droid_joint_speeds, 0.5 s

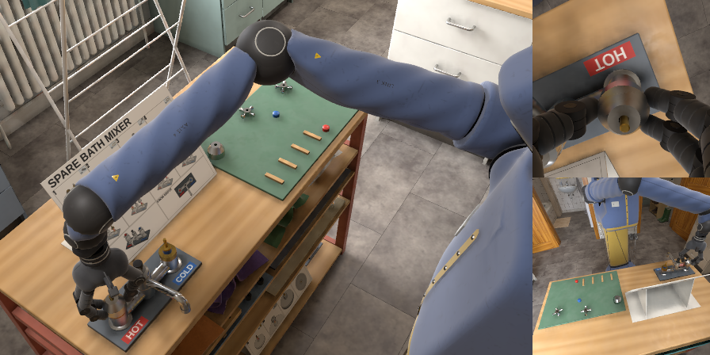R joints 107 -14 -116 69 -67 26 117, 778 313 96, 0 1 -100, 53 85 1, 40, tips 0 -32 175, 15 31 177, -15 30 177. Torso joints 689. Base. Camera 175 694 1192, 33 -58 -74, -88 -48 -1

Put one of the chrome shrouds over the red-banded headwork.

[-0.03, 0.00, -0.01, 0.00, 0.01, -0.03, 0.00, 0.83, 0.000, 0.000, 0.000, 0.000, 0.000, 0.000, 0.000, 0.000, 0.000, 0.000, 0.000, 0.000, 0.000]
